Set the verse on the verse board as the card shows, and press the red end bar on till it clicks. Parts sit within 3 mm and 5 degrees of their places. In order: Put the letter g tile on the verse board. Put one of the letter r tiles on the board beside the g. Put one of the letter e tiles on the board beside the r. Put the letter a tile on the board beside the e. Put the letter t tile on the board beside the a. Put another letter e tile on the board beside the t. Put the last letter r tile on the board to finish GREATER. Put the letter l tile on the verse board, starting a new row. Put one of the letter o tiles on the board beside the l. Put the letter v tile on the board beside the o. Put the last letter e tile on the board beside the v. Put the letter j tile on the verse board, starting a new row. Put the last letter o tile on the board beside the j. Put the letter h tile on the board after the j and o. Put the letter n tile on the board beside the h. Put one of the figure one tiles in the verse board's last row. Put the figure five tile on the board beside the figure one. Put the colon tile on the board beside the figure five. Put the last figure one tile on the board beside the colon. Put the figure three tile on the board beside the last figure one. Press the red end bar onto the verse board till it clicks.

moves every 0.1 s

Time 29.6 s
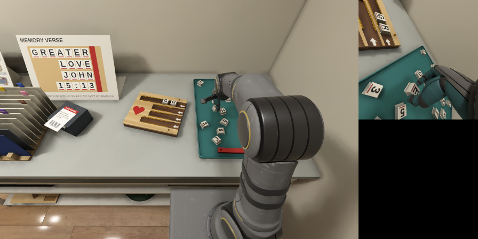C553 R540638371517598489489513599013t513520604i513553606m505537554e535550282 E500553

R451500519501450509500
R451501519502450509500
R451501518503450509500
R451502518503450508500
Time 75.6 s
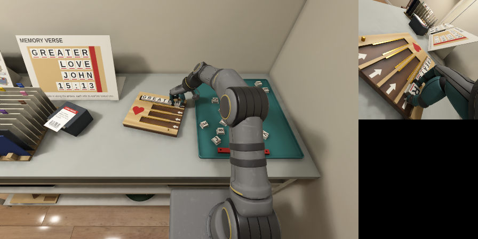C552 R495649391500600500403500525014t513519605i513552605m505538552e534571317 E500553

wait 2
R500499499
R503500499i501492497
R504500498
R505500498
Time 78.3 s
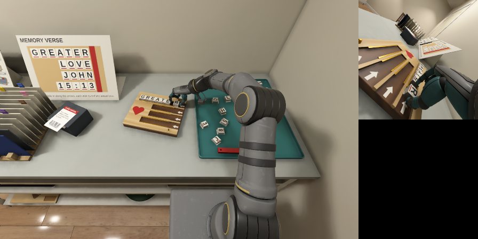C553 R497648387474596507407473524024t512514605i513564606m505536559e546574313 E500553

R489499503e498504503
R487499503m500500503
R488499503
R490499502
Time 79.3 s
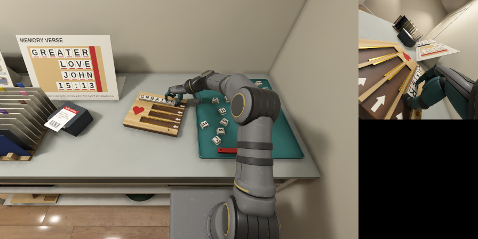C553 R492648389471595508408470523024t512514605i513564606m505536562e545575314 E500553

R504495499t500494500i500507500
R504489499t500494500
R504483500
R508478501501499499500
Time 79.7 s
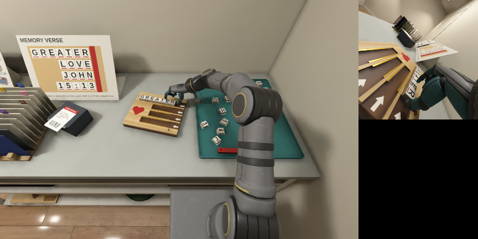C553 R493646388471595508408470523032t512509605i513571606m505537562e545574313 E500553

R515477501502498498500
R530482503505496495500
R545489505507494493500
R561495507510492491500
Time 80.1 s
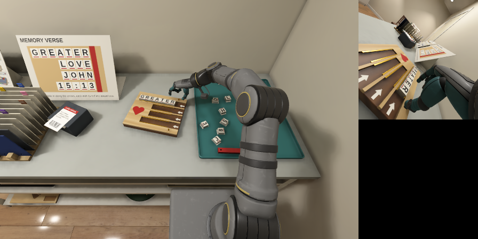C553 R501640389475596511406473519033t512508605i513571606m505537562e547571311 E500553

R573498507512490489500
R581500508513490489500
R584500508514489489500
R584500508514489489500
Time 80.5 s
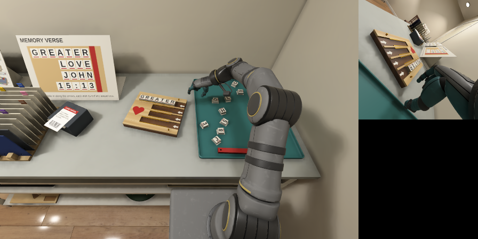C553 R524640392484596522402482506033t512508605i513571606m505537562e554572310 E500553

R584501508515489489500
R582503507515489490500
R578505507515490491500
R567510506513491493500
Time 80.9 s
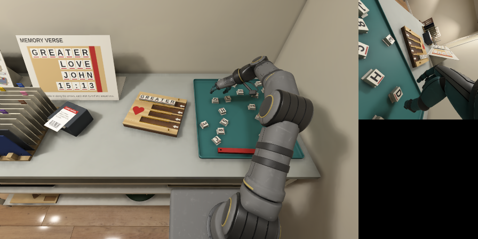C553 R547640395490593534401492493033t512508605i513571606m505537562e562576310 E500553

R554514506510493495500
R536516505507495496500
R520514505505497498500
R508510505
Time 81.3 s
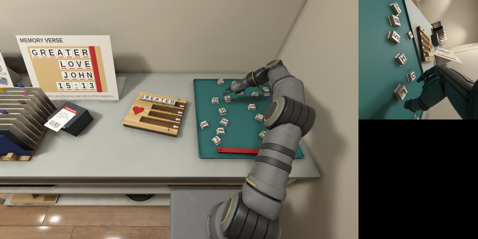C552 R561642401492590544401499485033t512508605i513571606m505537562e564581316 E500553

R502506504
hold
hold
hold
hold
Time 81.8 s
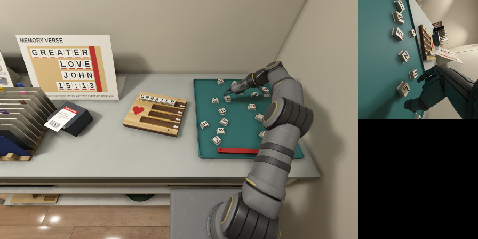C553 R565646398493589545401500484033t512508605i513571606m505537562e568585312 E500553

hold
R497508502t500505500i500497500
R495516505499500499500
R495521506t500506500
R496521505t500504500i500496500
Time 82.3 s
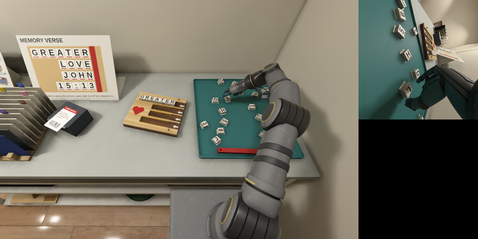C553 R564650399493589545401500484028t512512605i513569606m505537562e568587314 E500553

R498516503t500504500i500495500
R499512501t500504500
R500507500t500504500i500494500
Rt500504500i500493500
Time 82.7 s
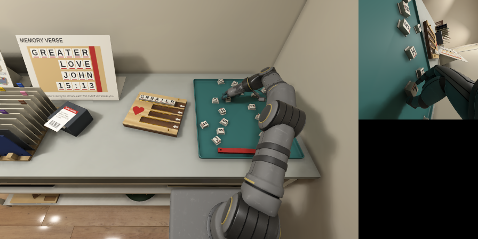C553 R563654400493589544401500484022t513516605i513564606m505537562e568590315 E500553

Rt500505500i500493500
Rt500505500i500493500
Rt500505500i500493500
R500497500t500503500
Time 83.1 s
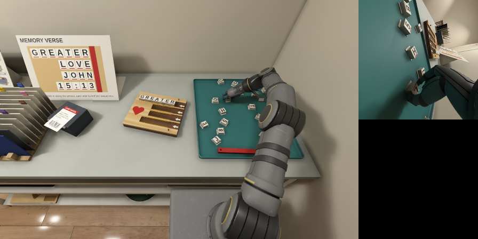C553 R563655400493589544401500484014t513521605i513557606m505537562e568590315 E500553

R500490500t500505499i500494498
R499481500t501510497i502490496m500500498
R495474497t501514496i502487495m500500497
R488472494499502500500
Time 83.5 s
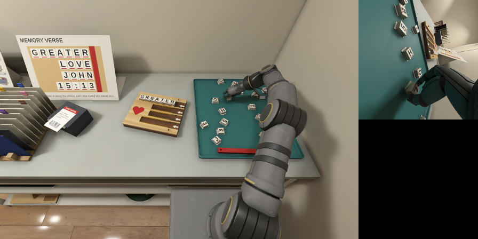C553 R563650399493589544401500484012t513521605i513555605m505537561e567587314 E500553

R475473489499504500500t501514496m500500497e485462486
R462475484497507500500m500500497
R448479478496510500500t501513497
R439483473495512500500
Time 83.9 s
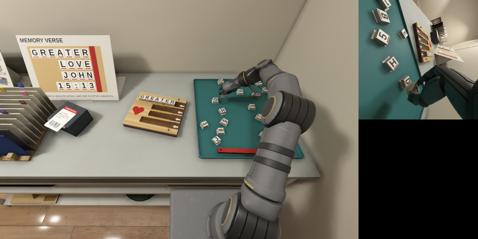C553 R553642395496590543400500491012t513522604i513555605m506537557e562574309 E500553

R432488469495513500500m500500497
R430493468495514500500
R429497468494514500500
R430499468494513500500m500500498
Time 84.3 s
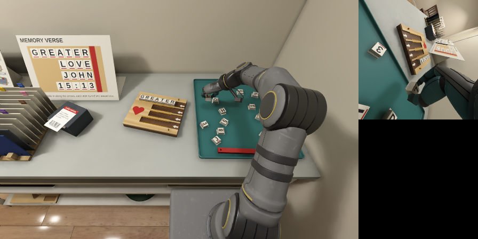C553 R535640387502592539400500504012t513521605i513555605m506537555e552561299 E500553

R432500469494513501500
R435500471495512501500
R444503475496511501500m500501499
R455506481496509501500
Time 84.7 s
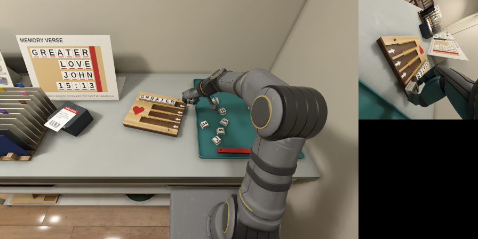C553 R513640378506594533402500518012t513521605i513555605m506537553e544555293 E500553

R468509489
R479510495
R488509499499502500500
R494506501
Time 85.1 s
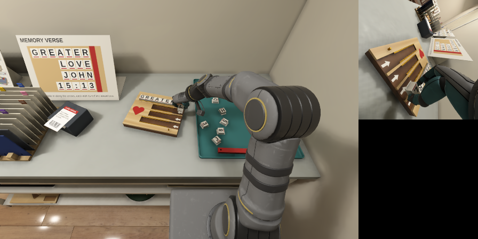C553 R503643374508595530403500524012t513521605i513555605m506538553e542555293 E500553

R498503502
hold
hold
hold
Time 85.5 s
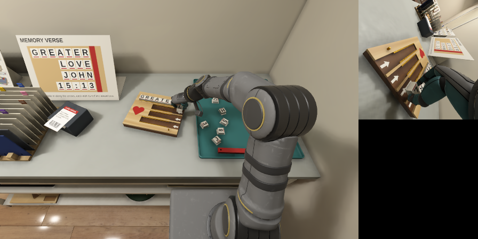C553 R502644374508595529403501525012t513521605i513555605m506538553e541556293 E500553

R500506501501500501500
R500512502
R500515503
R501513503
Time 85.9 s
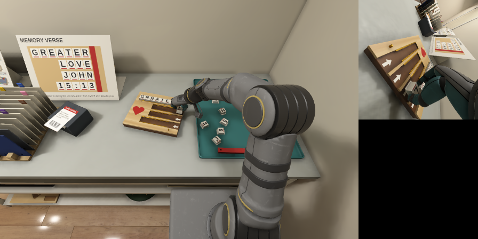C553 R502647375508595530403500525012t513521605i513555605m506538553e542557295 E500553

R501508504
R502505504501500500500
R501503502506499499500
R500504500511500498500
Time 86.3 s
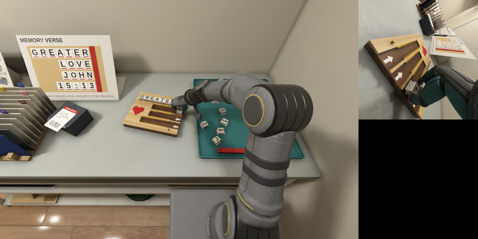C553 R502649376508595532403499525012t513521605i513555605m506538553e543558297 E500553

R498505498513500497500
R497505497512500497500
R493504499
R489502501
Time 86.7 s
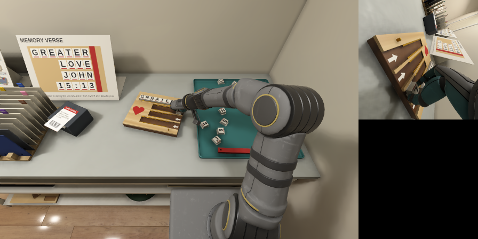C553 R500650376510589544403499524012t513521605i513555605m506538553e547558296 E500553

R485501503t500514497
R482500504
R481500504
R482500505
